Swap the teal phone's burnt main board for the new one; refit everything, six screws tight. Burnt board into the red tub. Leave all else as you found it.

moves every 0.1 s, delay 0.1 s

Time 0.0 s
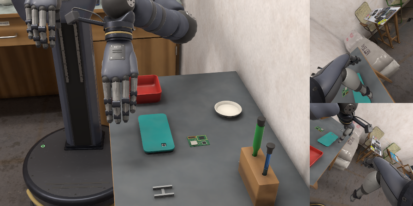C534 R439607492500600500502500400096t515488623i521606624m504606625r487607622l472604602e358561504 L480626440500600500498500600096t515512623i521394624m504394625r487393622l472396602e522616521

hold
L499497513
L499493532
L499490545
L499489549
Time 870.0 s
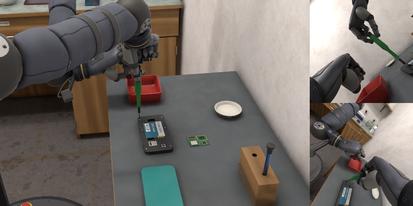C534 R493618456508599506496494600002t516535624i516560625m506545563r490543556l478542550e449561365 L494632485585549518449586507000t521456580i518452625m506457574r490460567l478461560e435595550

R500503500500472501500
R500503499500480500500
R499503499500489500500
hold
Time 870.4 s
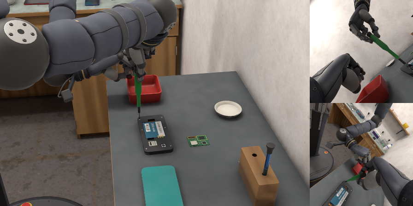C534 R493618457505599509458494591002t515535624i516560625m506545563r490543556l478542550e456561371 L494632485585549518449586507000t521456580i518452625m506457574r490460567l478461560e435595550

hold
R500503499
R500503499500498500500
R500503500500493500500
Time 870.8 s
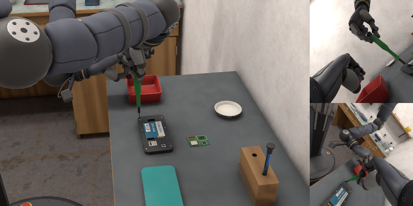C534 R493618457505599509455494589002t515535624i516560625m506545563r490543556l478542550e457561371 L494632485585549518449586507000t521456580i518452625m506457574r490460567l478461560e435595550

R500503500499486500500
R500503499499477500500
R501503499500469501500t502516494
R501503500500466501500
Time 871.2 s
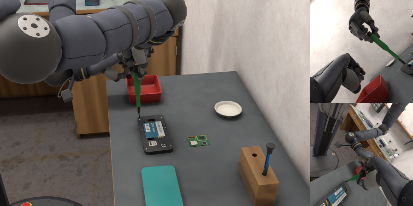C534 R493618456503599510434494575002t516535624i516560625m506545563r490543556l478542550e462560378 L494632485585549518449586507000t521456580i518452625m506457574r490460567l478461560e435595550

R500503500499466500500
R500503500499466500500
R500503500499465500500
R500503499500465500500e517491529
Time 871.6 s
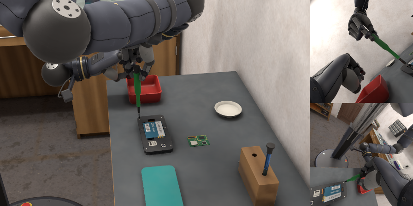C534 R493618457497599510406494534002t516535624i516560625m506545563r490543556l478542550e471558390 L494632485585549518449586507000t521456580i518452625m506457574r490460567l478461560e435595550

R500503499500467500500
R501503499499473500500
R500503500499480500500
R500503499499489500500
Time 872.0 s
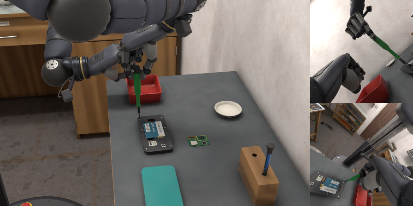C534 R493618457494599508401494491002t516535624i516560625m506545563r490543556l478542550e475555399 L494632485585549518449586507000t521456580i518452625m506457574r490460567l478461560e435595550

hold
R500503499500499500500
Rt501516494i504481492
hold
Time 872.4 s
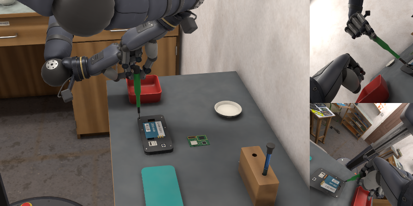C534 R493618456493600507401494485002t516535624i516560625m506545563r490543556l478542550e476555400 L494632485585549518449586507000t521456580i518452625m506457574r490460567l478461560e435595550

R500501500
R500500500
R501498499e503495499
R501496499500502500500t503518494i500482493e504492497
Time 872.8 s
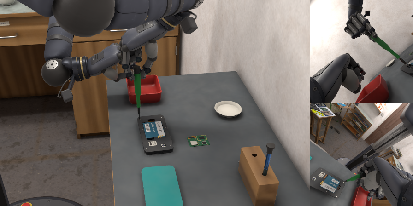C534 R493618457493600507401494485003t515534624i519558625m506545563r490543556l478542550e476554399 L494632485585549518449586507000t521456580i518452625m506457574r490460567l478461560e435595550

R500496499500511500500e501493490
R499498500500524500500e495498481
R499499499500539500500
R499500499500550500500
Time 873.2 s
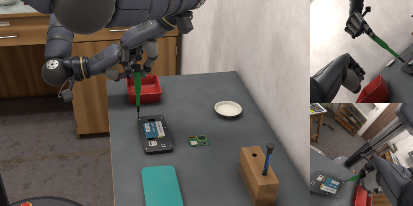C534 R493616457495600508400494502003t515534624i516559625m506545563r490543556l478542550e476553395 L494632485585549518449586507000t521456580i518452625m506457574r490460567l478461560e435595551

R499500499500555500500
R499500500501556500500
R499500500501557500500
R499500500500556500500
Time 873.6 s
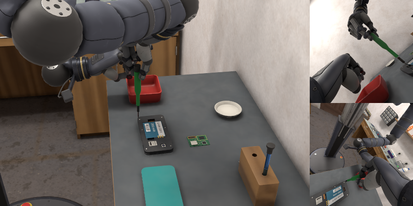C534 R493617456502600509438495578003t515534624i516558625m506545563r490543556l478542550e460558373 L494632484585549518449586507000t521456580i518452625m506457574r490460567l478461560e435595550

R499500501500553499500
R499500502501550499500e464515479
R499499502501548499500e458533492
R500499501500548499500e459538503
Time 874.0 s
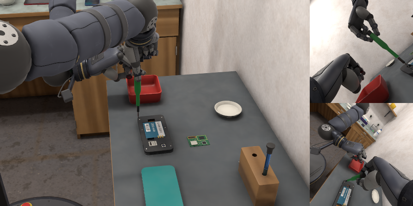C534 R493617456507600505502495600003t515534624i516558625m506545563r490543556l478542550e449560364 L494632485585549518449586507000t521456580i518452625m506457574r490460567l478461560e435595550

R500500501500549499500
R501500501500551499500
R501500501500553499500
R502499501499556499500
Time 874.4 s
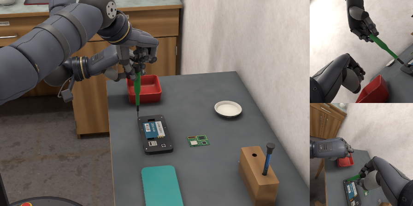C534 R493617456509600499574494567003t515534624i516558625m506545563r490543556l478542550e431581373 L494632485585549518449586507000t521456580i518452625m506457574r490460567l478461560e435595550

R502499500499557499500
R501499500499557499500
R500500500499554500500e494524567
R499500501498544500500
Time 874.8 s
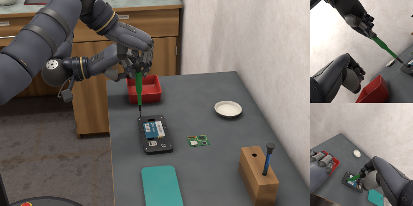C534 R494616456506600494600494502003t515534624i516558625m506545563r490543556l478542550e425593392 L494632485585549518449586507000t521456580i518452625m506457574r490460567l478461560e435595550

R499500501498530500500
R500500500499515501500
R500501499499505501500
hold
